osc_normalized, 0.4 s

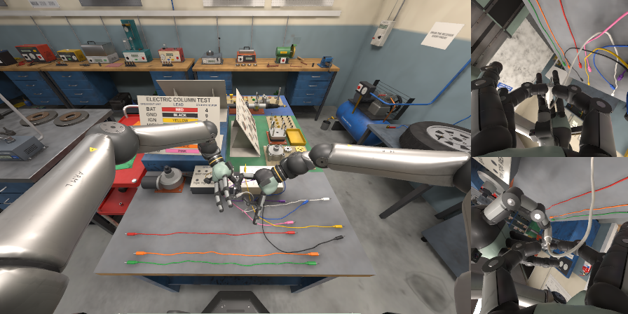R 455 -16 184, -17 82 -55, -70 -49 -51, 22, tips 0 -21 129, 23 103 129, 0 19 130, -23 103 129. L 458 -5 162, -71 -50 -50, 71 -51 -49, 4, tips 0 13 128, 23 -78 145, 0 -9 131, -23 -78 145. Base. Head 0 44. Camera 140 0 687, 72 0 -70, 0 -100 0

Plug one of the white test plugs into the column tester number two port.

[0.024, 0.022, -0.056, 0.000, 0.000, 0.000, 0.65, 0.000, 0.000, 0.000, 0.000, 0.000, 0.000, 0.000, 0.000, 0.000, 0.000, 0.000, 0.000, 0.000, -0.002, 0.000, 0.001, 0.003, -0.002, 1.00, 0.000, 0.000, 0.000, 0.000, 0.000, 0.000, 0.000, 0.000, 0.000, 0.000, 0.000, 0.000, 0.000, 0.000, 0.000, 0.000, 0.000]
